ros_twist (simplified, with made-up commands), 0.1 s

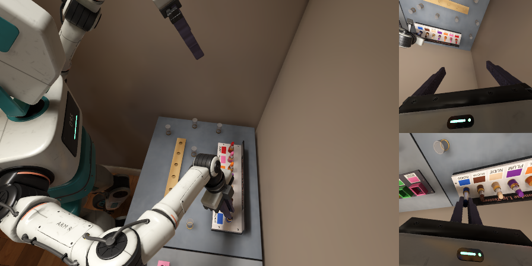R 583 -321 109, 30 -29 -91, 70 72 0, 14. L 533 38 549, 50 0 -87, 0 100 0, 128. Base. Camera 383 -514 858, 21 58 -79, 96 -28 5

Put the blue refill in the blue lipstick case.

right_twist: {linear: {x: 0.028, y: -0.026, z: -0.016}, angular: {x: 0.00, y: 0.00, z: 0.00}}
right_gripper: {position: 0.000}
left_twist: {linear: {x: 0.000, y: 0.000, z: 0.000}, angular: {x: 0.00, y: 0.00, z: 0.00}}
left_gripper: {position: 0.128}
cmd_vel: {linear: {x: 0.000, y: 0.000}, angular: {z: 0.00}}
